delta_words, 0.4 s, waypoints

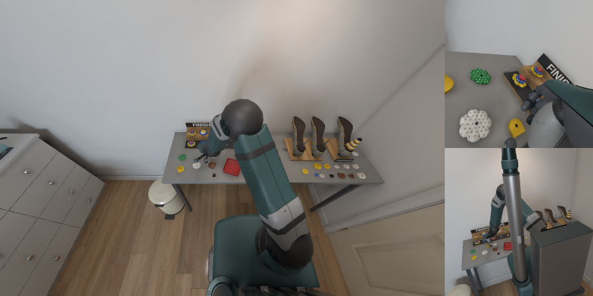R -121 749 513, -9 100 0, -41 -3 91, 33, tips 15 14 109, 15 80 110, 6 43 74. Base. Camera 802, 0 79 61, 100 0 0

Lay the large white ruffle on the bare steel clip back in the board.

R left 32 down 19 near 27 tipnear 2 ccw 3 close 1t500500500i500499500m500501500 B500500500
